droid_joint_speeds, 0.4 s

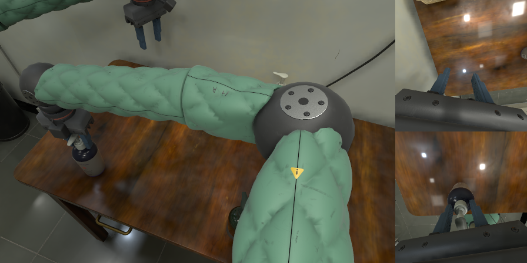R joints 98 -15 -100 93 97 -77 -100, 483 421 142, 0 0 -100, 45 -89 0, 38. L joints 91 59 -84 92 90 -97 -64, 825 462 254, 0 0 -100, -99 11 0, 48. Torso joints 597. Base. Camera 346 -75 722, 49 36 -79, 60 -80 0

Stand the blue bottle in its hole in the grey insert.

[0.00, 0.00, 0.00, 0.00, 0.00, 0.00, 0.00, 0.80, 0.00, 0.00, 0.00, 0.00, 0.00, 0.00, 0.00, 0.56, 0.000, 0.000, 0.000, 0.000]
